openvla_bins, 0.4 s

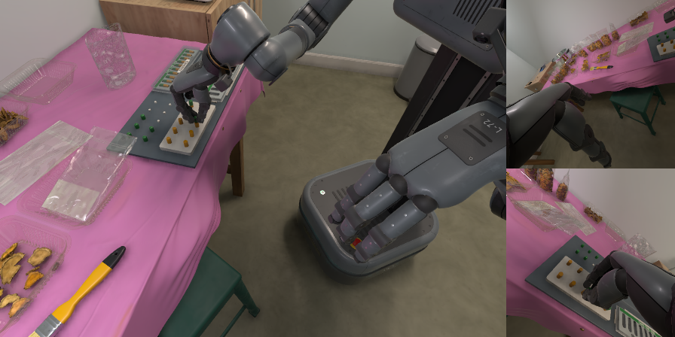R -129 -117 626, -1 62 79, -97 -20 14, 2, tips 17 37 124, 24 56 125, 6 56 125, -13 40 63. L 152 43 313, 0 62 78, 93 -29 24, 96, tips 17 13 122, 29 -106 123, 6 -107 125, -18 -107 121. Camera 1206, 1 -62 -78

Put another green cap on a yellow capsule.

128 132 133 127 129 127 2 128 125 129 128 130 128 128 128 128 128 128 128 128 128 128 128 128 128 255 128 128 128 128 128 128 128 128 128 128 128 128
